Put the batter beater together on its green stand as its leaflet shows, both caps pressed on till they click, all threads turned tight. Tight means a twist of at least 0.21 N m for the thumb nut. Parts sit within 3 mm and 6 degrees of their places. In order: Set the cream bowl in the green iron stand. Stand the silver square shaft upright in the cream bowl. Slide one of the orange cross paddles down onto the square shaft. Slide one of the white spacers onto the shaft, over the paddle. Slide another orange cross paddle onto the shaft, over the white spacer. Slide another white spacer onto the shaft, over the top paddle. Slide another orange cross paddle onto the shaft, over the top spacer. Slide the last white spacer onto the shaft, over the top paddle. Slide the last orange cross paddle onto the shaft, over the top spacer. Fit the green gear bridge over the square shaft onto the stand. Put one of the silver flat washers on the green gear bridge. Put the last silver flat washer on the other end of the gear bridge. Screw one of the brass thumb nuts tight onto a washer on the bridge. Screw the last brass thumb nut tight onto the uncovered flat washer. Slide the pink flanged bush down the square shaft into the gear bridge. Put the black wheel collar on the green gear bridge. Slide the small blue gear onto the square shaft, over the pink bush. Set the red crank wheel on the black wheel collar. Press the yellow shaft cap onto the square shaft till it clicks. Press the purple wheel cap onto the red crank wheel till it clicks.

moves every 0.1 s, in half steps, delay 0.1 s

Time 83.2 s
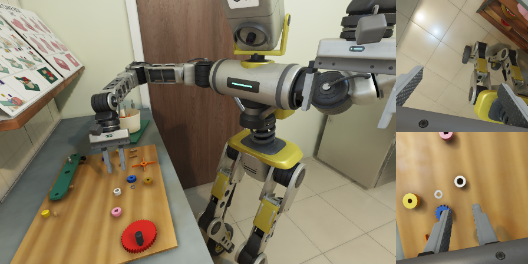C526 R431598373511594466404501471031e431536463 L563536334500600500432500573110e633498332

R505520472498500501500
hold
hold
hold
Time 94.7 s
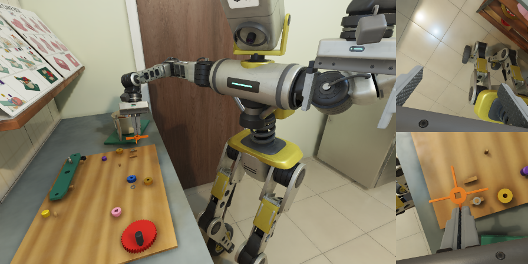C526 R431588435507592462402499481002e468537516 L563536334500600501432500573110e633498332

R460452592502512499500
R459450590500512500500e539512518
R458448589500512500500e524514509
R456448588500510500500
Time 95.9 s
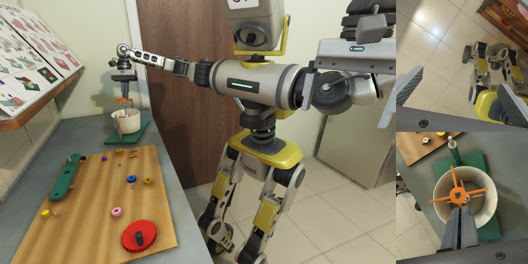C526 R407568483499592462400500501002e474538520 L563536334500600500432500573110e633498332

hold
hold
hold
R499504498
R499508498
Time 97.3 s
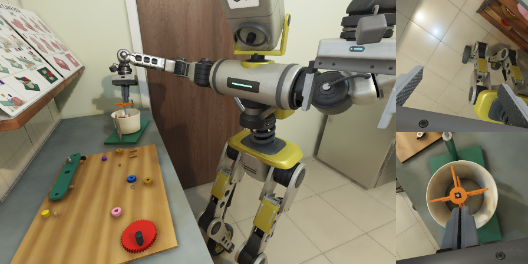C526 R407573483499593462400500502002e476539520 L563536334500600500432500573110e633498332

R500542500
R500542500
R500536500
R500528500
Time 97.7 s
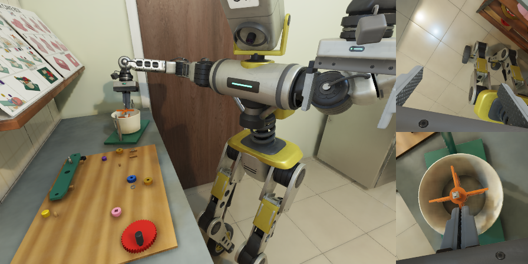C526 R407582483499592462400500501002e477539521 L563536334500600500432500573110e633498332

R501520502
R500510500
hold
R500502500
hold
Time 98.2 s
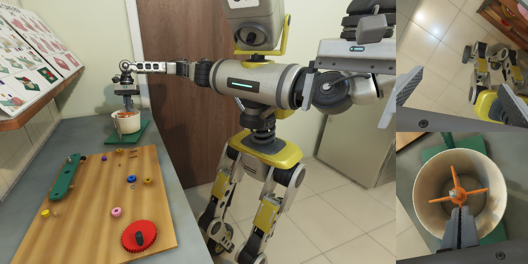C526 R407584483499592462400500502002e477539521 L563536334500600500432500573110e633498332

R500502500500500500513
hold
hold
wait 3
R499474498
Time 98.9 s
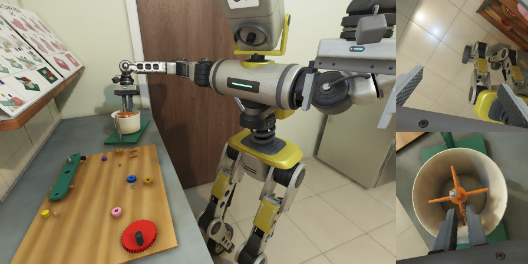C526 R407584483499592462400500502015e477539521 L563536334500600500432500573110e633498332

R501448493500502500500e495500498
R501440478497506499500e489502496
R498448457496510500500e484500494
R490464432494512501500e478498490
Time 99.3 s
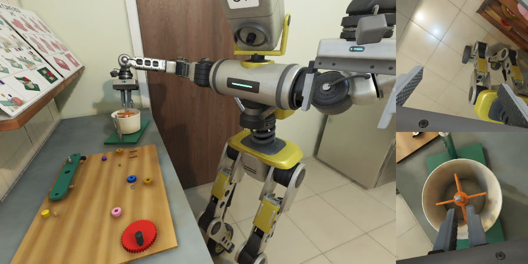C526 R407574480498592461400500505015e475539520 L563536334500600500432500573110e633499333

R479480413494514501500e467494484
R466498404494514501500e454494476
R456512401492514501513
R452520403492516501500
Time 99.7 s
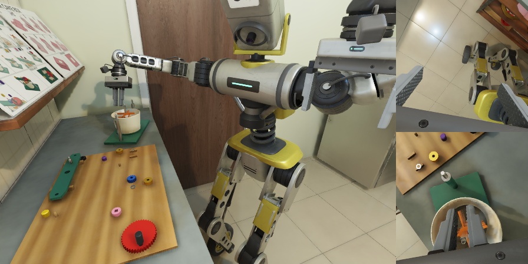C526 R401571461494590457401500515015e466538515 L563536334500600500432500573110e633498332

R455528404492518501500
R466536404492516501500
R478542402492516501500
R489546402493516503500
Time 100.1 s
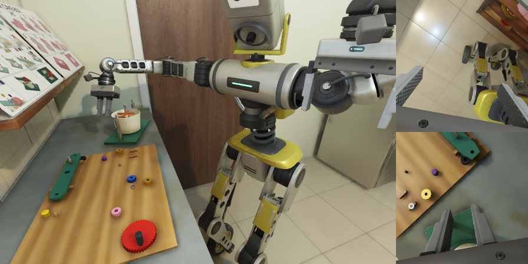C526 R393578441488588453403501526028e456535508 L563536334500600500432500573110e633498332

R494548402491516504500
R488548405491516504500
R480548406493516503500
R465538411493516503500
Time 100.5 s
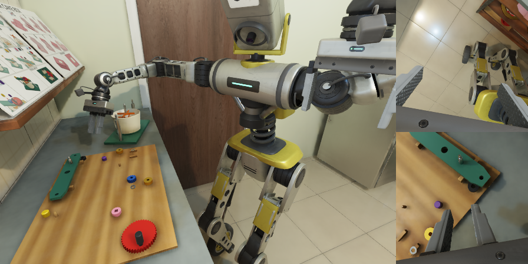C526 R390588420480584450407500537028e448535499 L563536334500600500432500573110e633498332

R453528418493516503500
R456522436
R467520456499506503500
R482512480
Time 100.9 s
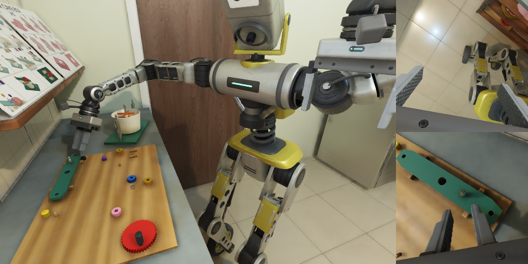C526 R382594404475582449411501545028e439536487 L563536334500600500432500573110e633498332

R493504494
hold
hold
R494512492
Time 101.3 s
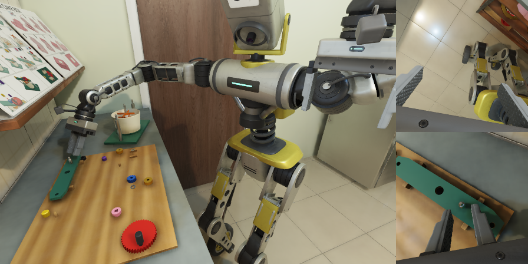C526 R380595402473582449411500546028e439536486 L563536334500600500432500573110e633498332

R491524484
R489528481
R491524484
R496514491
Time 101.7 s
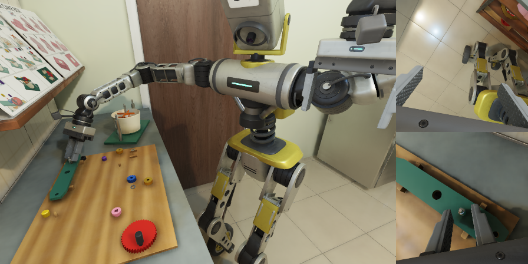C526 R378600399474582449411500546028e437538481 L563536334500600500432500573110e633498332

hold
hold
hold
R498500501498500501472
hold
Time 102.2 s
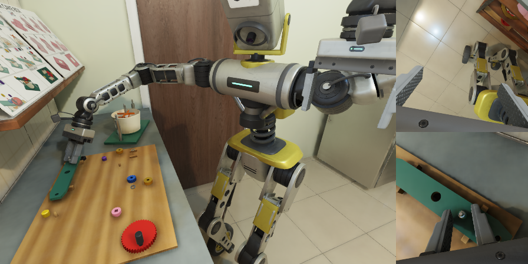C526 R378601398473582449411500546028e436538481 L563536334500600500432500573110e633498332

R500500500500500500500
hold
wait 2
R502480504e500486504
R505462506
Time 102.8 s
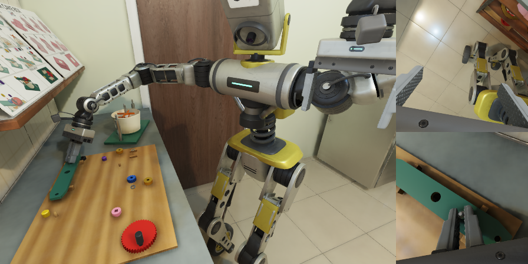C526 R378601398473582449411500546009e437537481 L563536334500600500432500573110e633498332

R515458519500502500500
R527468541500504500500
R539472568497508499500
R545470587497510499500
